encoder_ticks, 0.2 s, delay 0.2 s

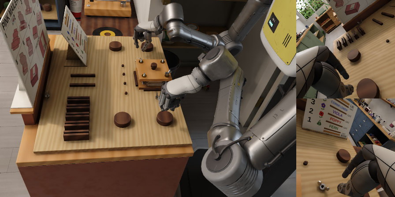R joints 2 16 -17 121 -18 -92 52, 517 -327 77, 7 -5 -100, 81 -58 8, 6, tips 16 34 135, 17 66 136, 6 47 80, -11 43 71. L joints 41 33 -88 135 1 -115 109, 425 73 103, 8 3 -100, -97 -22 -8, 6, tips 16 -35 134, 17 -67 136, 7 -47 80, -11 -44 71. Torso joints 821. Base. Camera 581 695 735, -10 -72 -69, -99 3 11
2067,2233,1857,3419,1846,998,2639,6,16,34,135,17,66,136,6,47,80,-11,43,71,2511,2424,1045,3589,2058,737,3290,6,16,-35,134,17,-67,136,7,-47,80,-11,-44,71,821,0,0,2048

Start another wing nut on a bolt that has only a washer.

2059,2209,1828,3394,1811,1017,2660,7,16,34,134,17,66,136,7,47,81,-11,44,71,2510,2424,1044,3589,2057,738,3290,6,16,-34,134,17,-68,135,7,-48,79,-11,-44,71,821,0,0,2048
